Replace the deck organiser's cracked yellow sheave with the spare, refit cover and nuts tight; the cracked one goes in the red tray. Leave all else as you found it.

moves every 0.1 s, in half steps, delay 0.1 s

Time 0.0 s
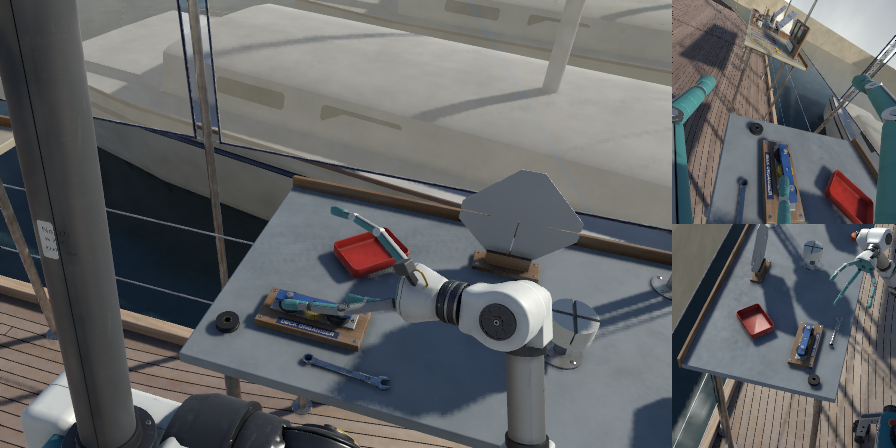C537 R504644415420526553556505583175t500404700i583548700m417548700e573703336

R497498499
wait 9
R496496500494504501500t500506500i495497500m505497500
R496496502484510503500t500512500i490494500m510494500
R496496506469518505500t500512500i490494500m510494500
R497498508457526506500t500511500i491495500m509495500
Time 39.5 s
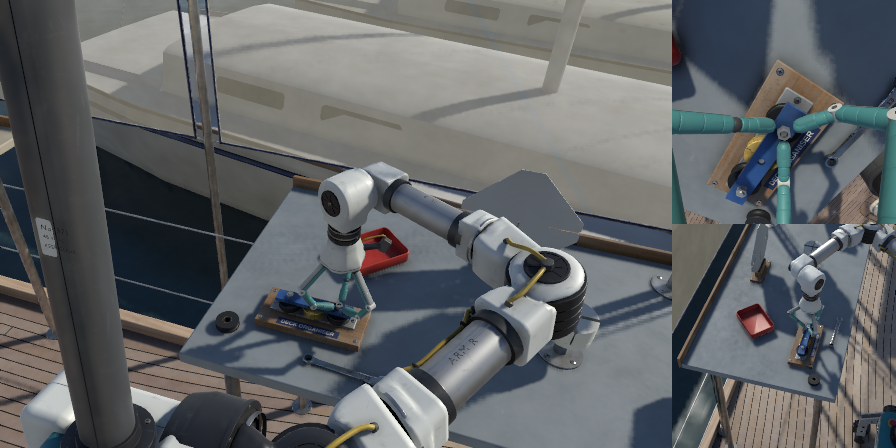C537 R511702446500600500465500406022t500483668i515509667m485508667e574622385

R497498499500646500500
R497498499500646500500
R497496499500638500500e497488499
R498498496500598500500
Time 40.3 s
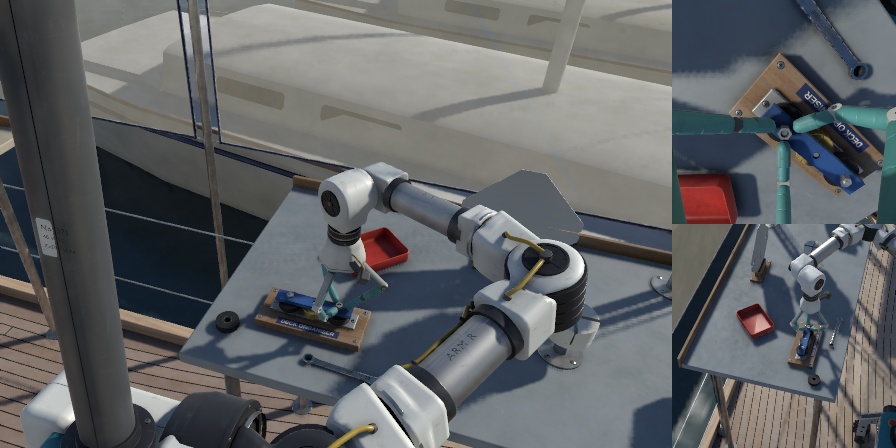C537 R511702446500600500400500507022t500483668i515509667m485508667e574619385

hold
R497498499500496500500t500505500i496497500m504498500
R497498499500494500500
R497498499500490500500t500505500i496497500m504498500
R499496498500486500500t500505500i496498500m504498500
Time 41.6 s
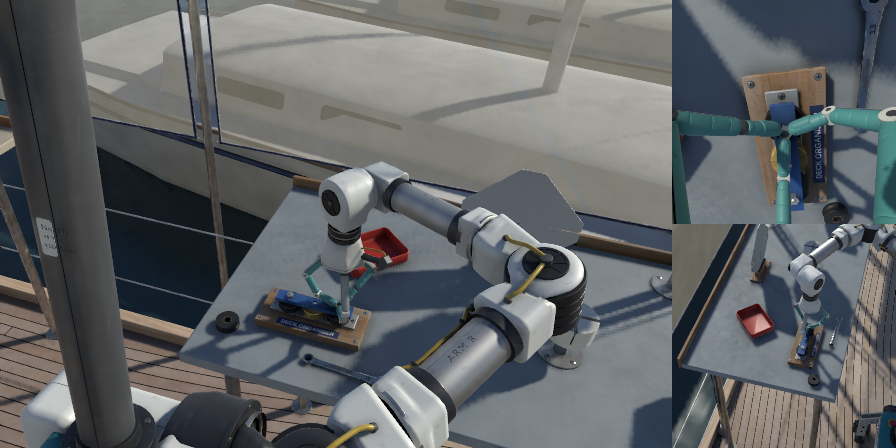C537 R511702446500600499434499425009t500490667i510506667m490505667e574622385

R499496498502354499500m507497496
R499496498500354500500
R499498498500354500500e504512498
R499498498500354500500
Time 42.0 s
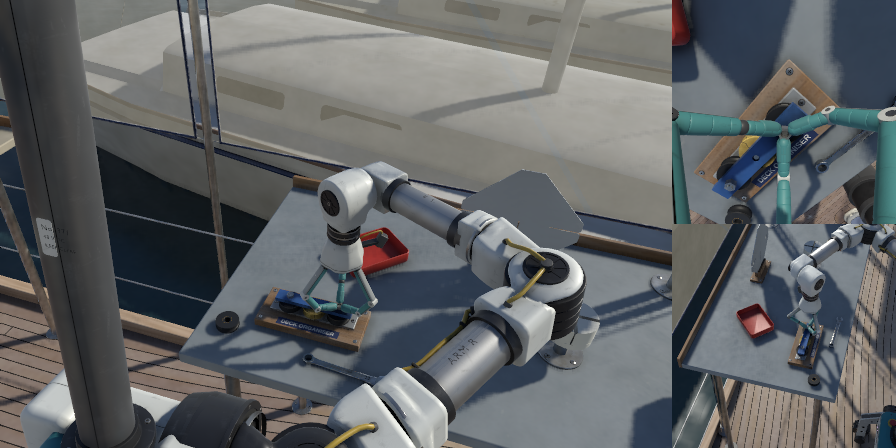C537 R510701446500600500502500400009t500490667i510506667m490505667e575623385

R499496498500356500500
R499498498500356500500
R499498498501354502500e504514498
R499498498501354502500
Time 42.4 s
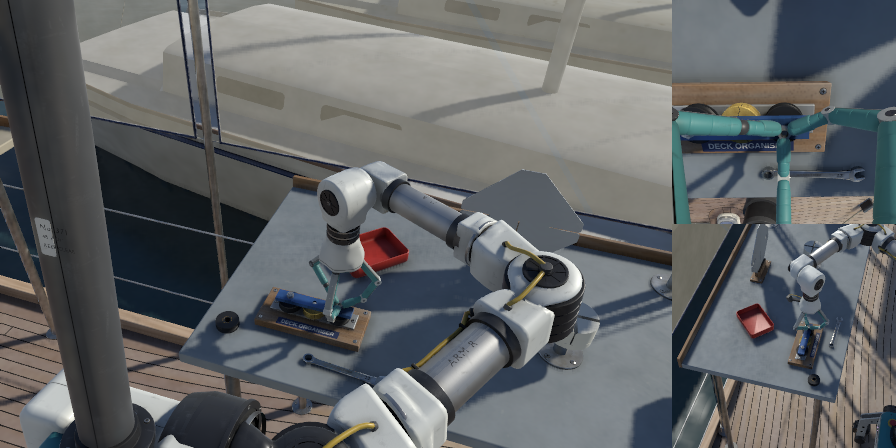C537 R510701446500600500582500442009t500490667i510506667m490505667e575626385

R500496500501354502500
R500496500500354500500e504510498
R500498500500354500500
R500498500500354500500
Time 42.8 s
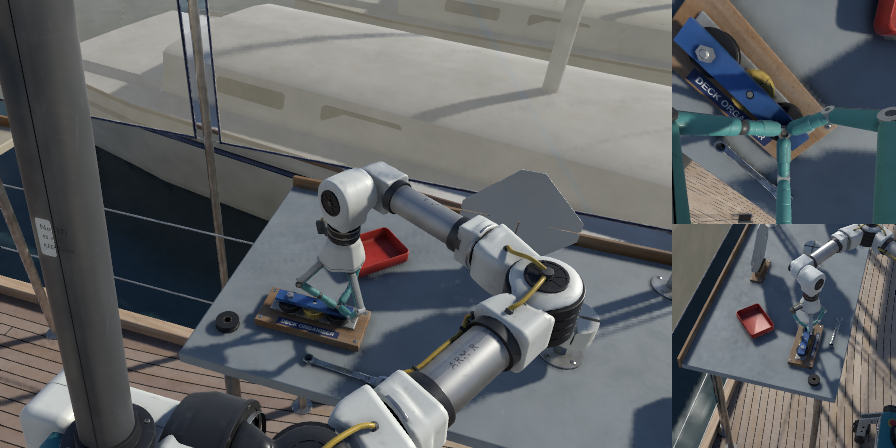C537 R510701446500600500597500522009t500490667i510505667m490505667e575627385

R500498500500354500500e502510499
R500496500500354500500
R500496500500354500500
R498498501500356500500e502508499
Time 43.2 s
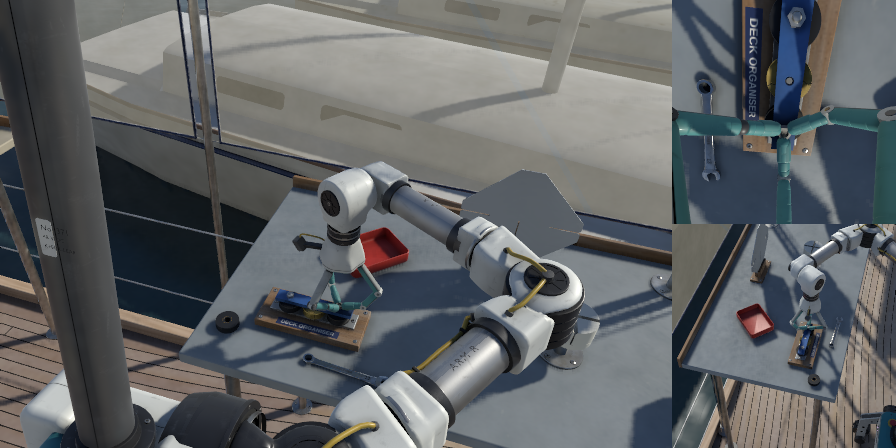C537 R511701446500600500548500588009t500490667i510505667m491505667e575629385

R498498501500356500500
R498498501500362500500
R497494499500400500500
R497492499
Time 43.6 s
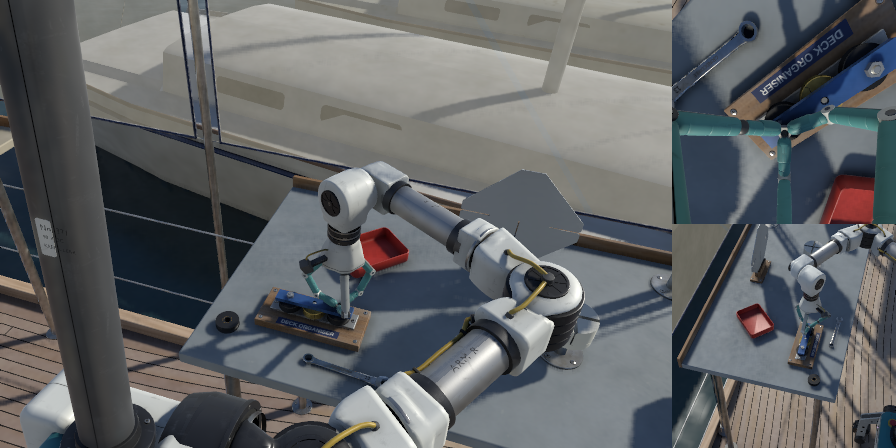C537 R511701446500600500470500595009t500490667i510505667m491506667e575630386

R497492499500482500500
hold
Ri493497496m505496497
hold
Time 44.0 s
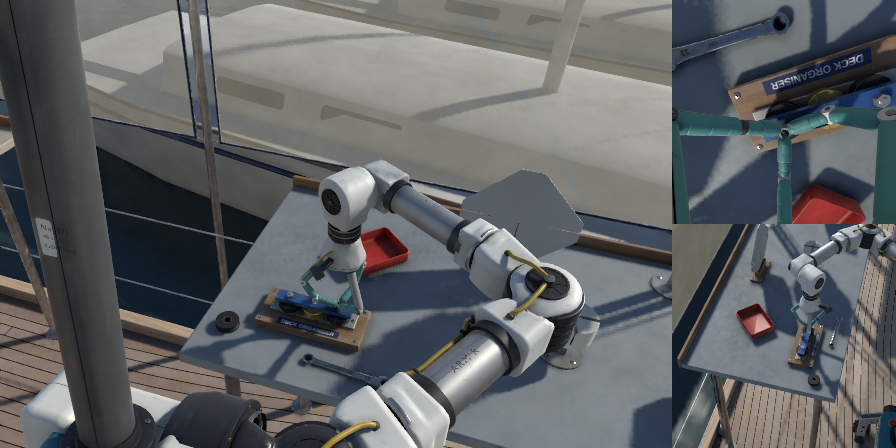C537 R511701446500600500456500590008t500490667i510505667m491506667e575630386

hold
R497482499
R496468502500506500500
R491464513500536500500
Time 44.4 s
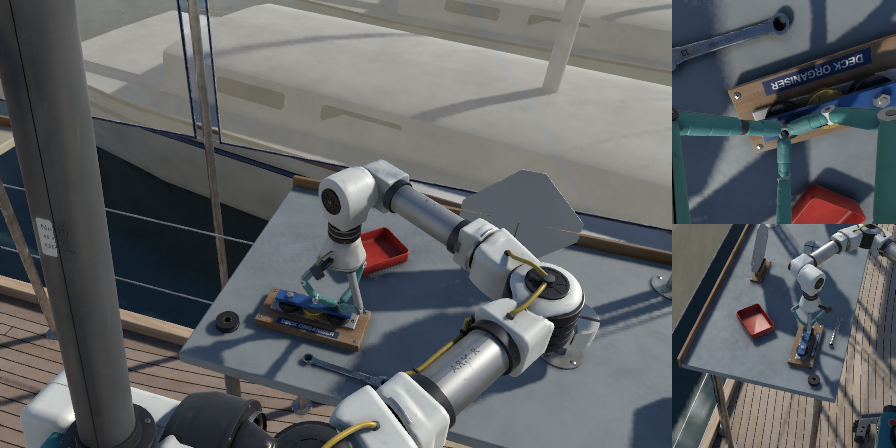C537 R511700446500600500456500590009t500490667i510506667m491505667e575629386

R485472529500572500500e480482520
R478486543500606500500e470484531
R476494553500626500500e466486535
R474498554500634500500e464492536
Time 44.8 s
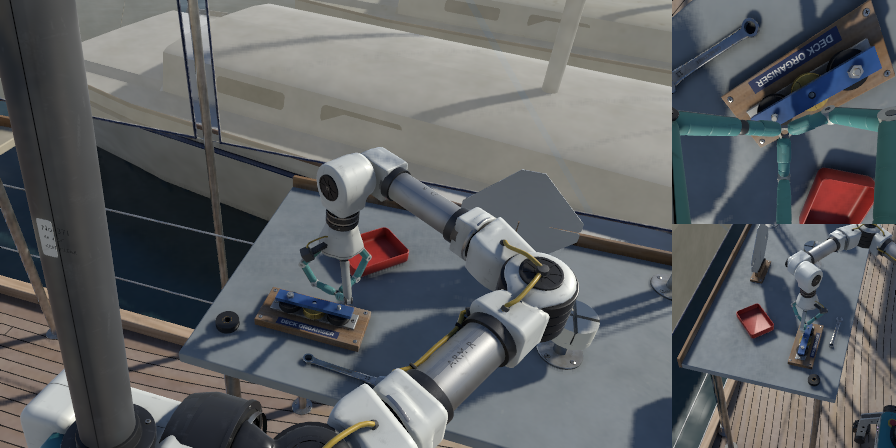C537 R509696451500600500496500600009t500490667i510506667m491505667e571626390

R475500555500638500500e462494537
R475502555500638500500
R475502555502638499500
R474502554502638499500
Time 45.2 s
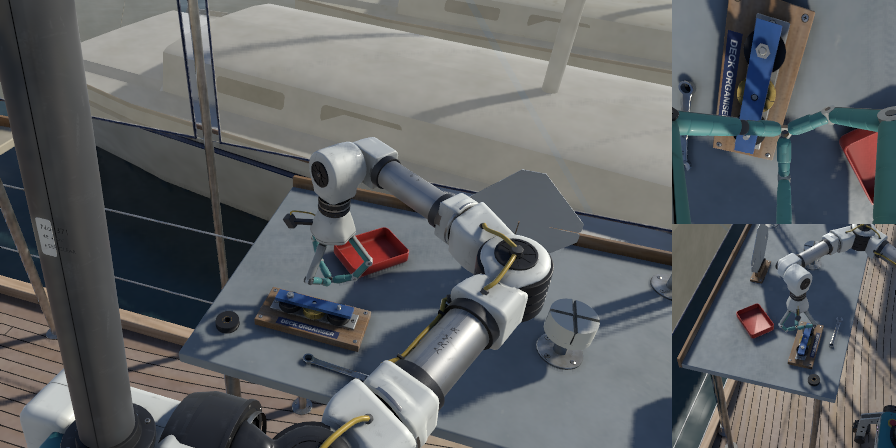C537 R505696461500600499568501573009t500490667i510506667m491505667e564625397

R474502554502638499500
R474502554500638500500
R475502555500636500500e452496535
R475502555500636500500e451494533
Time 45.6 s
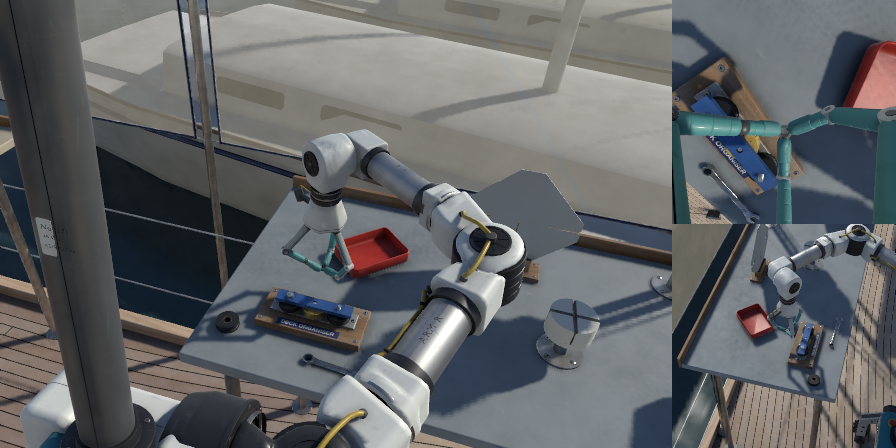C537 R501697470500600499600500503009t500490667i510506667m491505667e556625403

R474504554501636497500
R476516548502638499500
R480530542502636499500
R486554528502624499500
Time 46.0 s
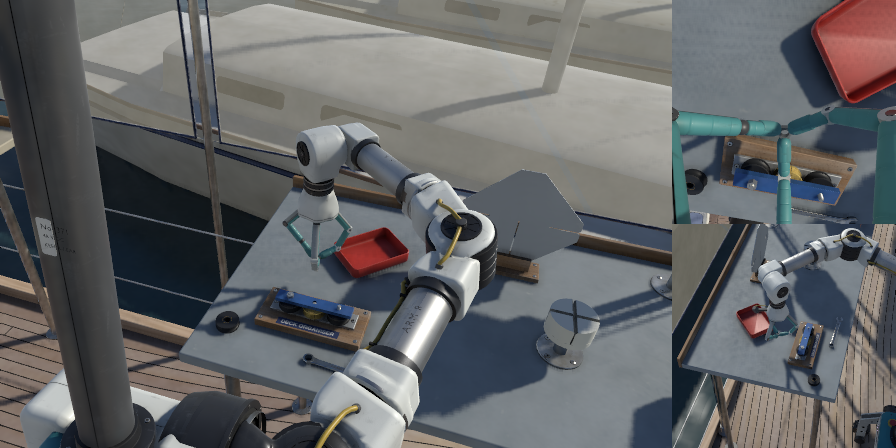C537 R497698479500600500572500431009t500490667i510506667m491505667e548624408

R492570512500606500500
R495572504502572499500
R497562499502540499500
R497544497500516500500
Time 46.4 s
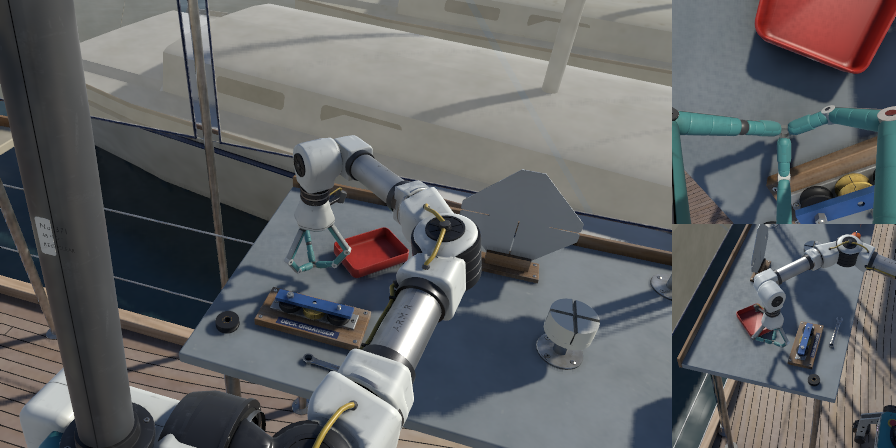C537 R496710482500600500524500403009t500490667i510506667m491505667e547630409

R497530497i492497495
hold
hold
hold
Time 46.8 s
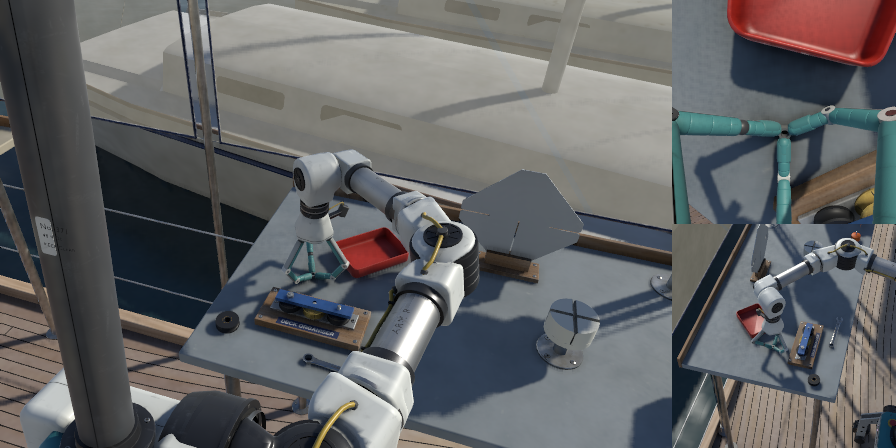C537 R496715482499600500520500402008t500491667i510506667m491505667e547632410

Rt500503499i495497497m505497498
R499498498t500501499i498499499m502499499
R499494498t500499500i501500500m499500500
R499488498t500499500m499501500
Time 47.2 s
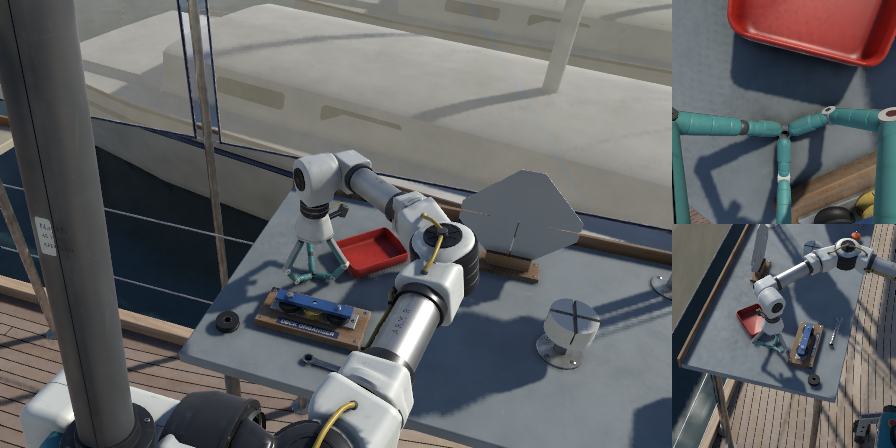C537 R496715482500600500520500402009t500490667i510507667m490506667e547632410

R497470499502506499500t500498500i502501500m498501500
R497446497502516499500t500497500i502501500m498501500
R496414495500546500500t500494500i504503500m496502500
R496394491500580500500i503502500
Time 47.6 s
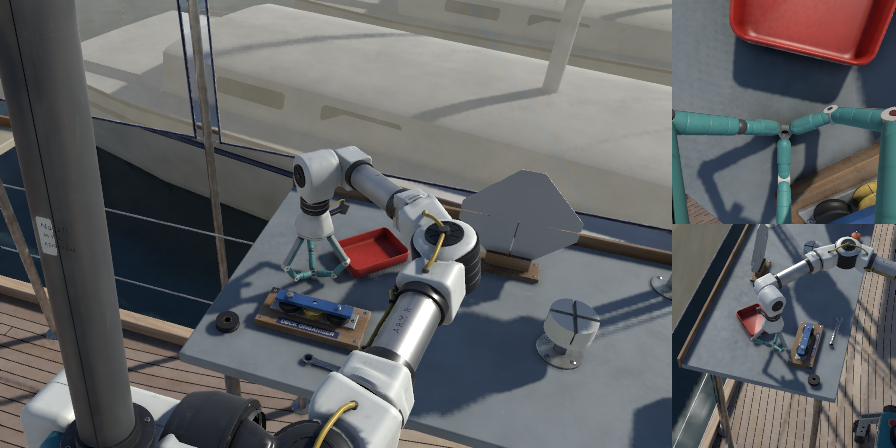C537 R496710482500600500515500401015t500487667i512508667m488507667e547628409

R488402475500610500500i502501500e503440488
R481428454499628498500
R474460433497636499500
R471480423498638501500
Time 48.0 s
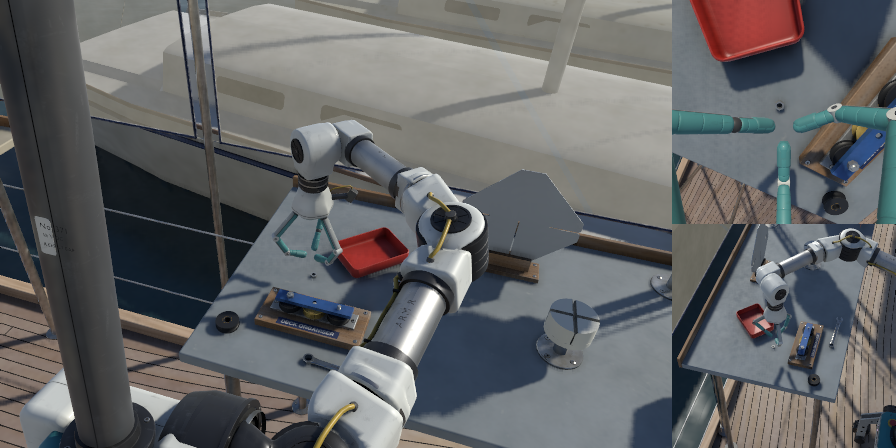C537 R494695478500600501455501411022t500483667i515509667m485508668e549618406

R469492417498638501500
R470496415498638501500e526472475
R469496417498636501500
R471498421498630501500
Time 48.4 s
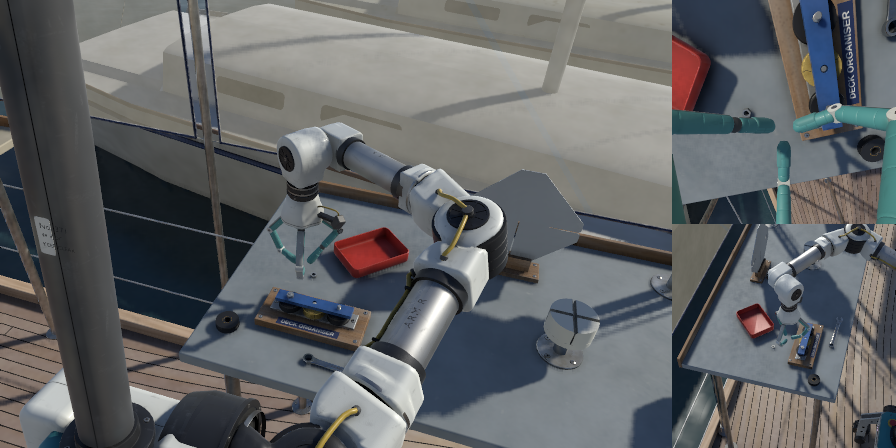C537 R489694464500600501405500469022t500483667i515509667m485508668e554613401

R476510438498602501500
R483522457497570499500
R489522476497538499500
hold
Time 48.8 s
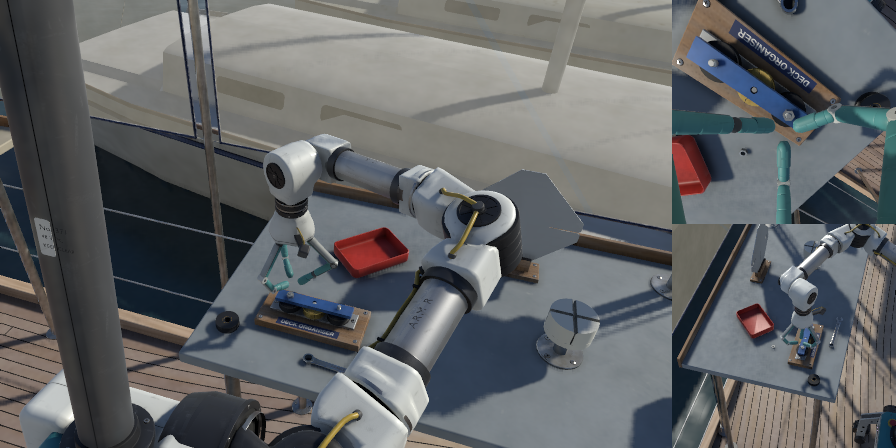C537 R486696454500600500403500525022t500483667i515509667m485508668e555611400

hold
hold
hold
hold
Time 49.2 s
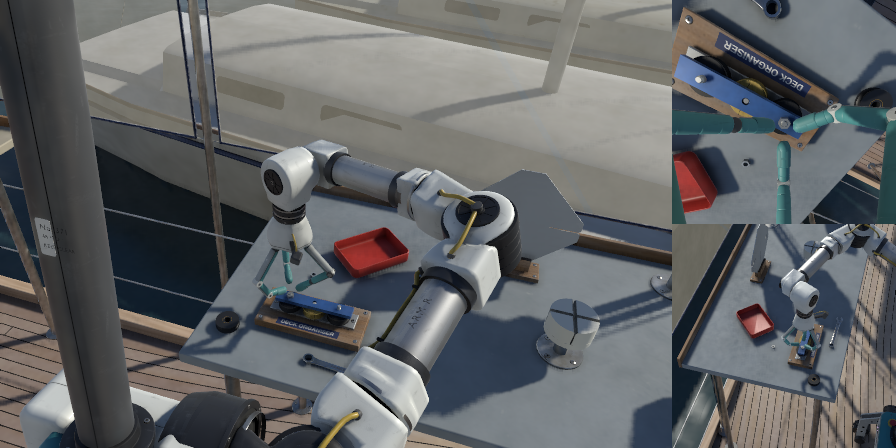C537 R486697454500600500404500529022t500483667i515509667m485508668e555611400

R497512499
R497526499
R499534498
R499528498
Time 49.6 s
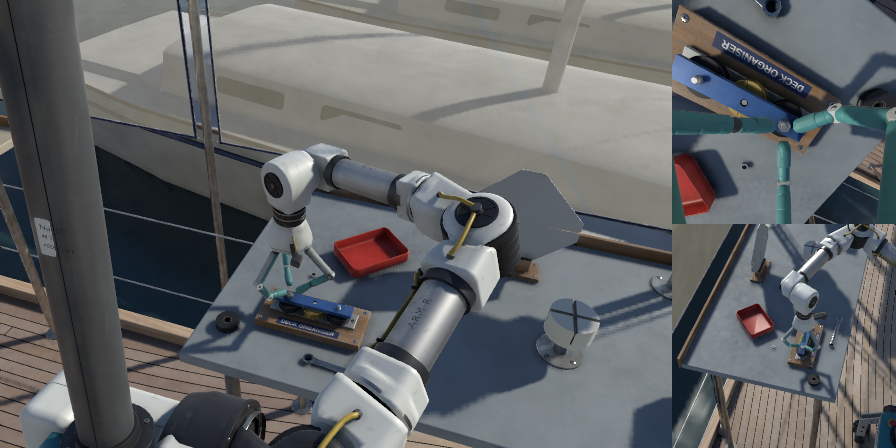C537 R486700454500600499404500529022t500483667i515509667m485508668e555613400

R497516499
R497506499
hold
Rt500500501
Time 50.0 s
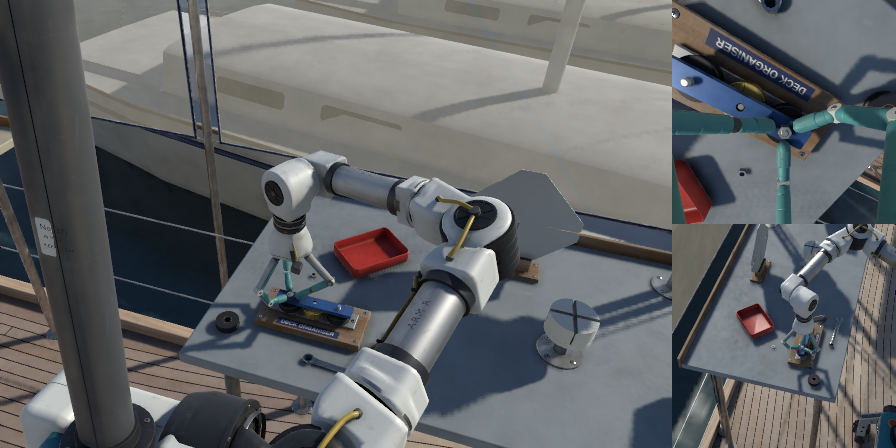C537 R486702454500600500404500529021t500483667i515509667m485508668e555614401

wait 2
Rt500504501i496497500m504498500
Rt500505500
Rt500505500i496497500m504498500
Rt500505500i496498500m504498500
Rt500505500i500501500m504497500
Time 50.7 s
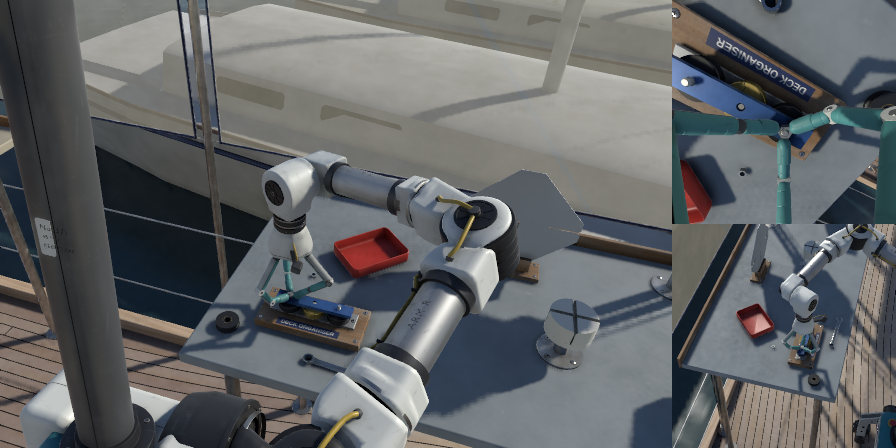C537 R486702454500600500404500529012t500488667i512506668m489506667e555614401

Rt500499501m504497500
Rt500501499i497498498m502499498
Rt500503497i493495496m504498496
Rt500507496i491494495m507496495
Rt500505497i493496496m506497496
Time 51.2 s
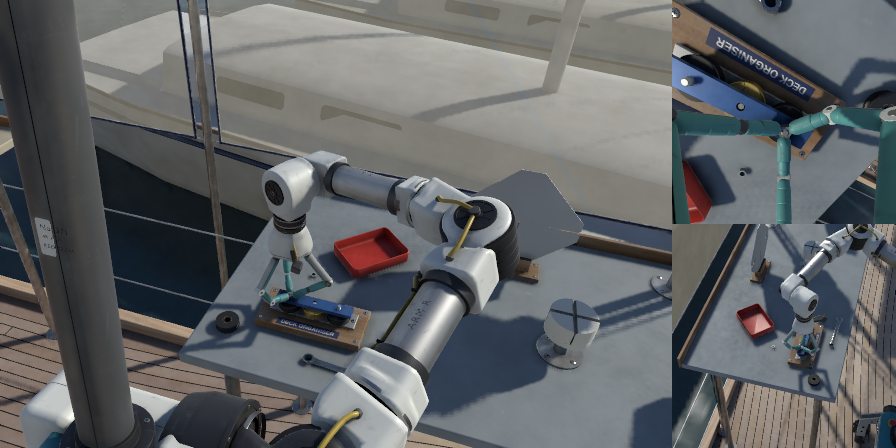C537 R486703454500600499404500529009t500490667i510506667m491505667e555614401

R497498499500496500500i494496497m505497497
R497498499500492500500m506497497
R497498499500480500500t500505498
R497498499502466499500
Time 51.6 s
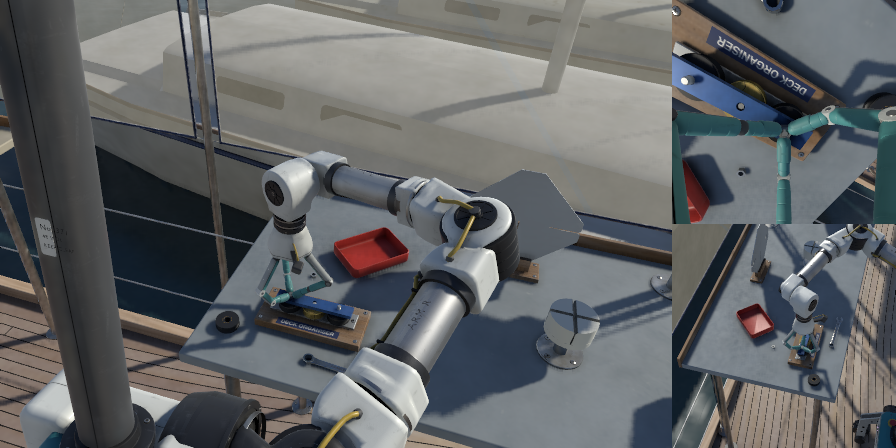C537 R486703454500600499403500525008t500490666i510506667m491505667e555614401

R497498499500438500500i493495497
R497498499500406500500i493495496e508514499
R497498499500378500500
R497500499500364500500t500505497m508497496
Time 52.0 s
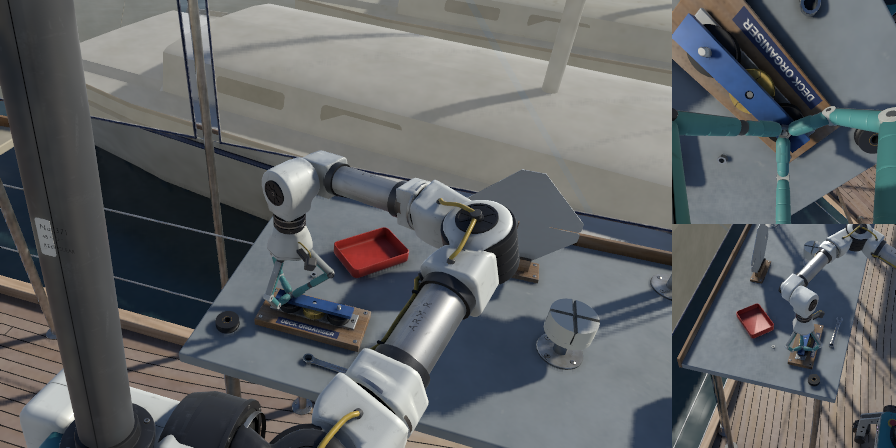C537 R486702454500600500402500479008t500490666i510506667m491505667e556616401

R499500498500358500500
R499500498500358500500e505522502
R499500498501356502500
R499500498502356499500
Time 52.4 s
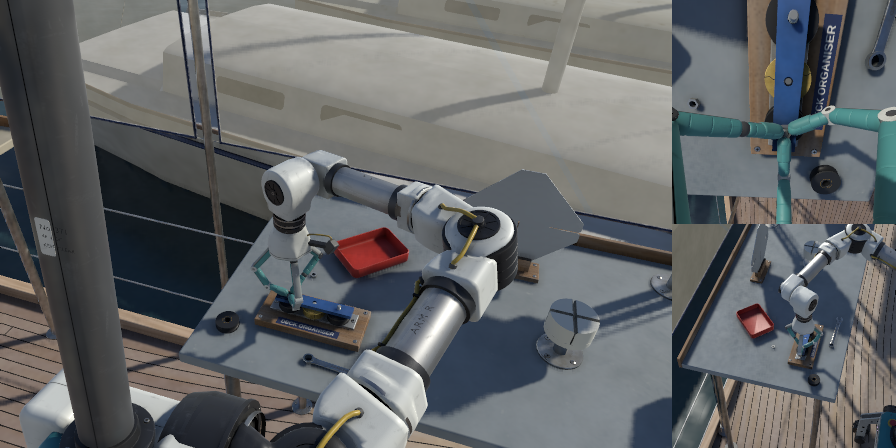C537 R485702454500600500440500420007t500493664i510506667m491505667e556619401

R499500498500356500500
R500500500500358500500e504514500
R500500500500358500500
R500500500500358500500
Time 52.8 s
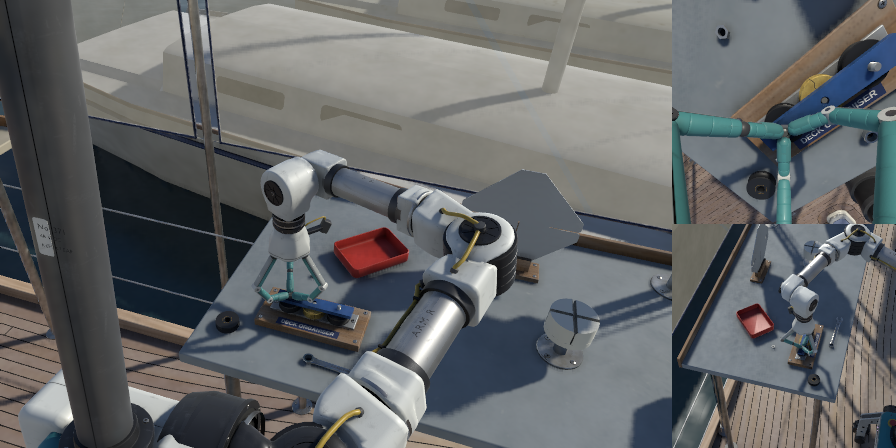C537 R485702454500600500528500404007t500493664i510506667m491505667e557622402

R500500500500356500500
R500500500500356500500
R500500500501356502500
R500500500500358500500e503514501
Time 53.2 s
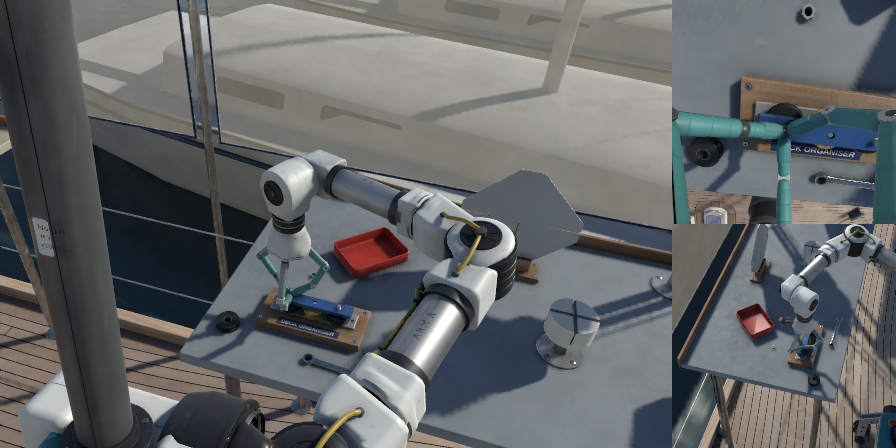C537 R485702454500600500589500455007t500492664i510506667m491505667e557625402

R500500500500358500500
R501500502500358500500
R498500501500356500500
R498500501500356500500e501514502
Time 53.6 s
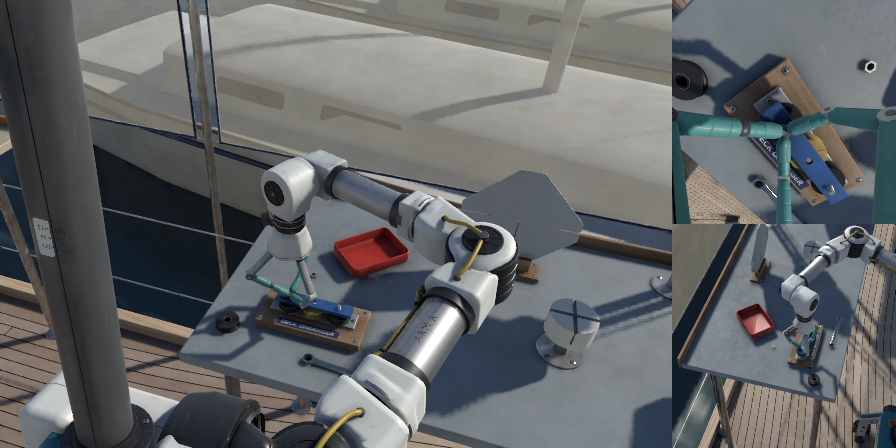C537 R486702453500600500594500535007t500492665i510505667m491505667e558627402

R498502501500356500500
R498502501500358500500
R498502501500358500500e504508498
R498502501500358500500t500504499i493497497
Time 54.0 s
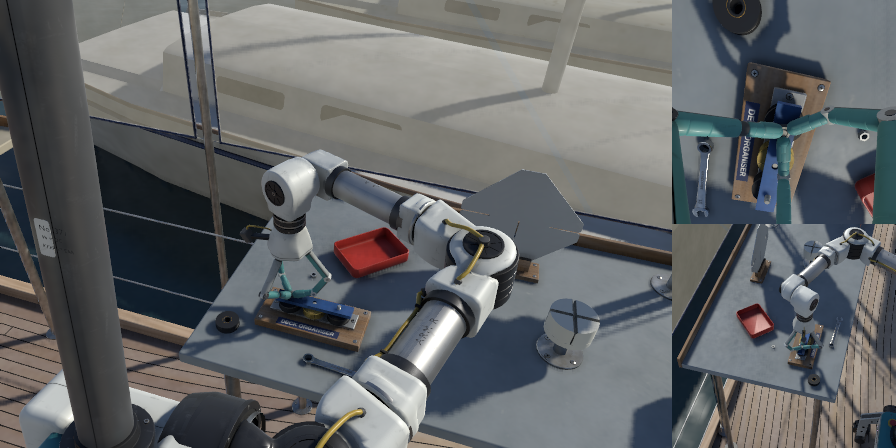C537 R486702454500600500539500592007t500492665i510505667m491505667e558628402

R498500501500356500500
R498502501500356500500
R498502501500380500500
R498502501500426500500
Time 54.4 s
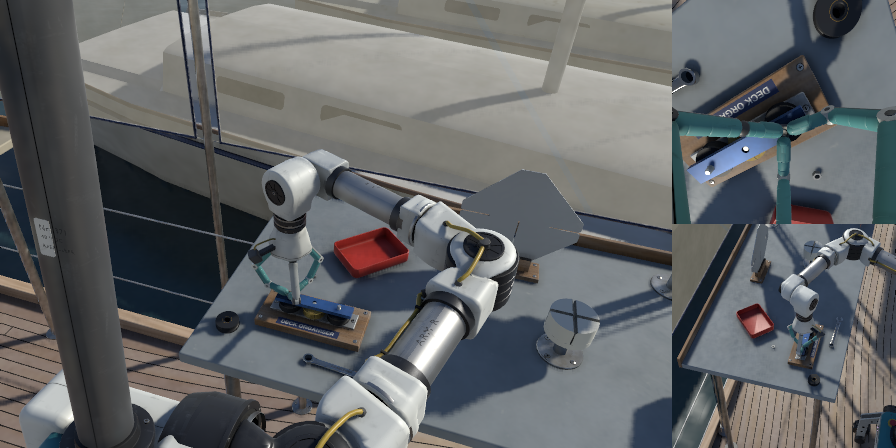C537 R486702454500600500460500592007t500492665i510505667m491505667e558630402

hold
hold
R498502501500498500500
hold
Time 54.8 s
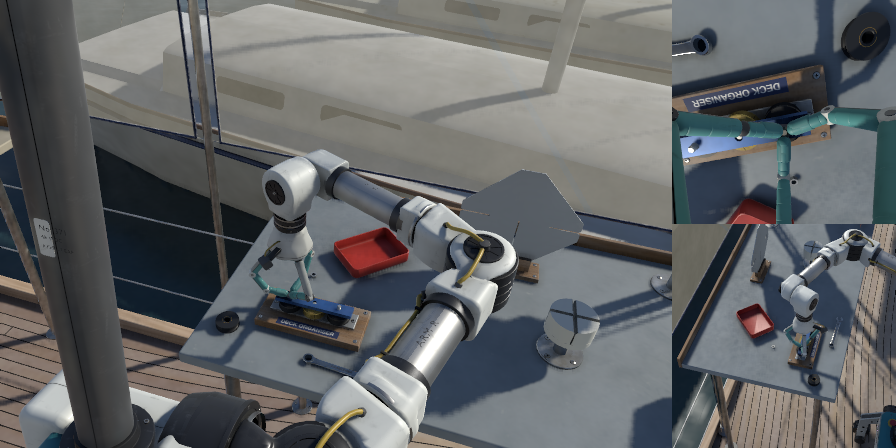C537 R486702454500600500447500585007t500492665i510505667m491505667e558630402

hold
R498500501500506500500i495498497m505497497
R498500501500512500500t500501499i498499499m502499499
R498498501500528500500t500499500i501500500m499500500
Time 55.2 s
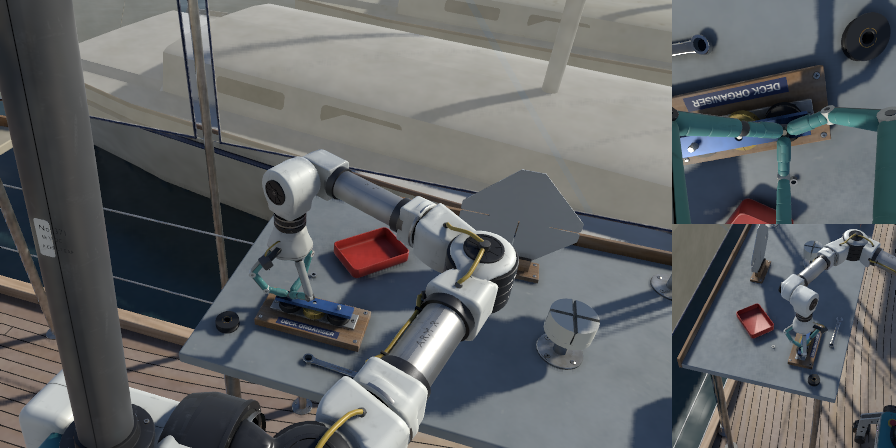C537 R486702454499600500449500586007t500492665i510505667m491505667e558630402

R497498499500548500500t500498500i501501500m499501500
R497498499499582498500t500498500i502501500m498501500e503490497
R497500499499614498500t500497500i502502500m497502500
R497498499499634498500t500494501i504503500m495503500
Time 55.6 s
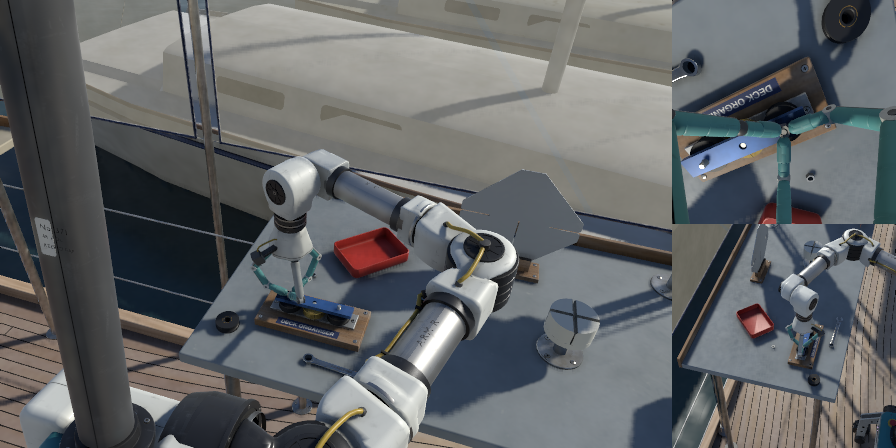C537 R486702454500600500486500599012t500489665i512506667m489506667e558629402

R497498499500642500500t500493502
R497498499500644500500t500494502
R498498496500646500500t500498502e503490497
R497498497500646500500
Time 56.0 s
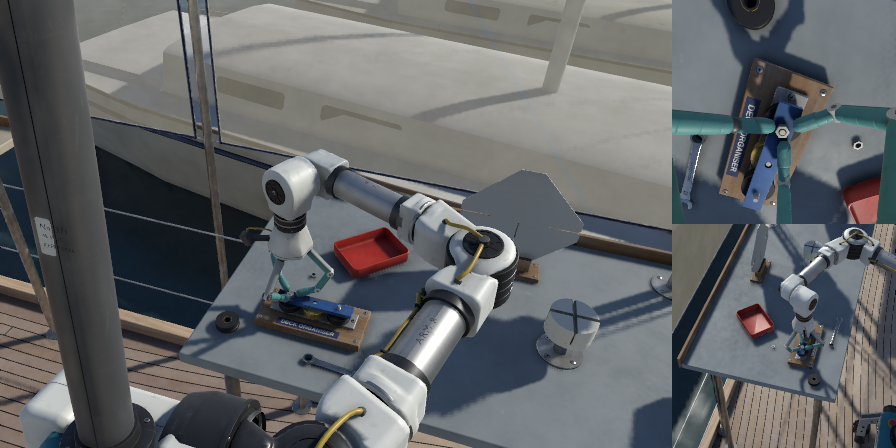C537 R486702454500600500563500578022t500482667i515509667m485508667e558628402

R497498499500646500500
R499498498499646498500
R499498498499646498500
R497498499499646498500e499486498
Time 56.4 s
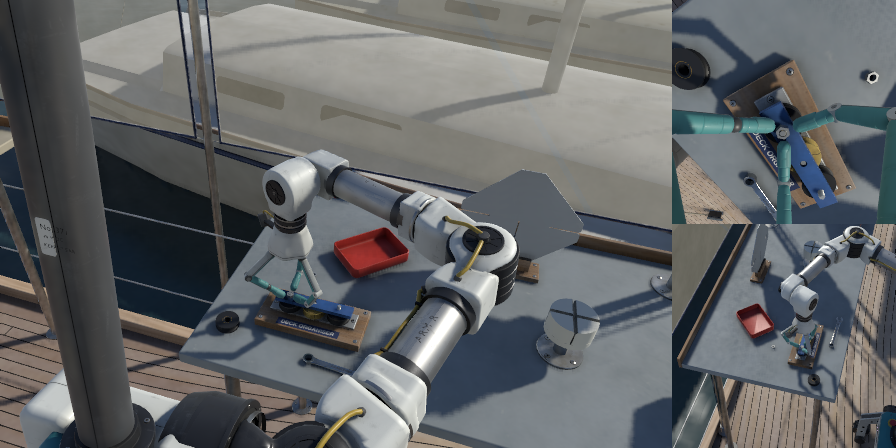C537 R486702454500600500600500505022t500483668i515509667m485508667e558626402

R497498499502646499500
R497498499502646499500
R497498497500646500500
R497498499500646500500
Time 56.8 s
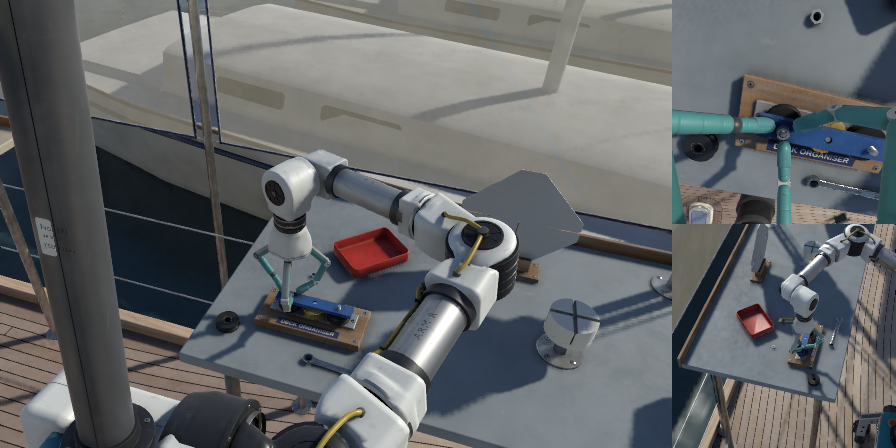C537 R486702454500600500571500429022t500483668i515509667m485508667e557623402

R497498499500646500500e497488499
R497498499500646500500
R497496497500646500500
R497498497500646500500e498482496
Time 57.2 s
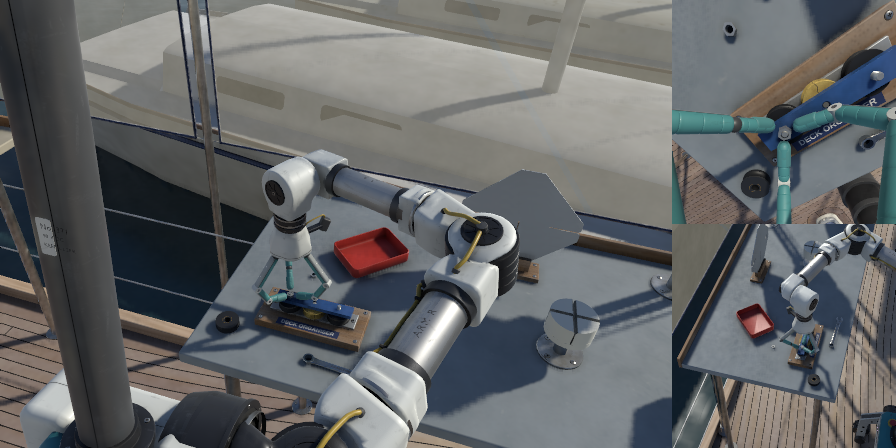C537 R486702454500600500505500400022t500483668i515509667m485508667e557621401

R497498499500644500500
R497498499500644500500
R499498498498646501500
R497498499498646501500
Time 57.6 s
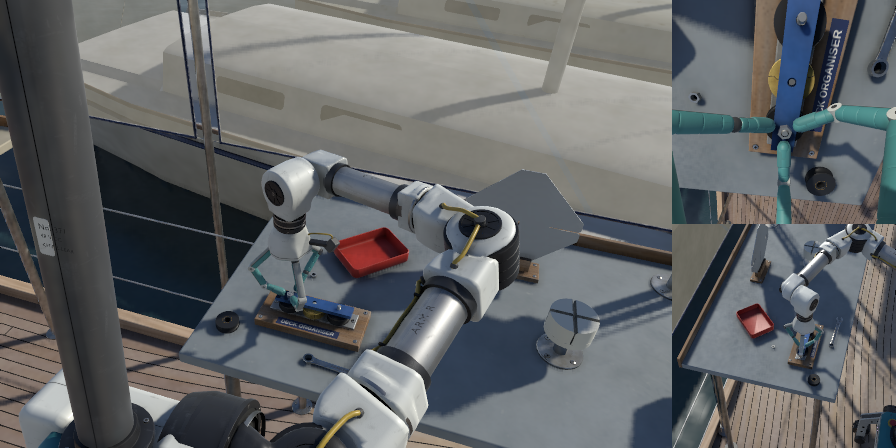C537 R486702454500600501429500429022t500483668i515509667m485508667e556618401

R497498499498638501500e495480498
R497498499499598498500
R497498499499554498500
hold
